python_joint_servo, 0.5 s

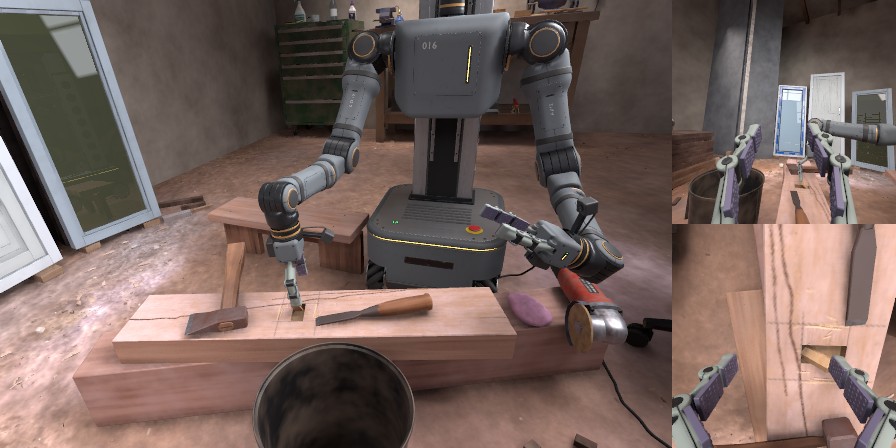R joints 28 7 66 12 -97 -111, 551 -254 249, -4 9 -100, 95 32 -1, 106. L joints 8 15 71 135 -77 77, 537 142 458, 38 -81 44, -92 -38 9, 58. Torso joints 204. Camera 1164 88 741, -84 -33 -43, -34 94 -5
right.servo_j([0.496, 0.127, 1.151, 0.201, -1.696, -1.934])
right.gripper.move(0.106)
left.servo_j([0.143, 0.257, 1.231, 2.360, -1.350, 1.338])
left.gripper.move(0.058)
torso.move(0.204)

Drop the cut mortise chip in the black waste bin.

right.servo_j([0.484, 0.132, 1.163, 0.201, -1.719, -1.932])
right.gripper.move(0.105)
left.servo_j([0.144, 0.257, 1.231, 2.359, -1.349, 1.339])
